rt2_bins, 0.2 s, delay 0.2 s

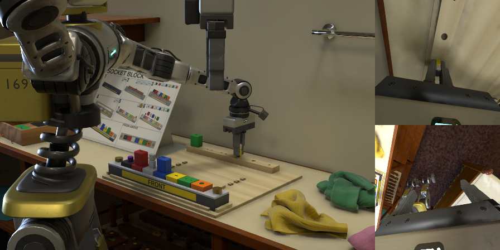R 313 -345 1229, 0 0 -100, 0 -100 0, 110. L 439 576 830, 0 0 -100, -68 -73 0, 10. Base. Camera 273 -1180 1361, 0 97 -24, 100 0 0

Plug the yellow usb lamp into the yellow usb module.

0 128 128 128 128 128 128 0 125 124 136 128 128 128 254 128 128 128
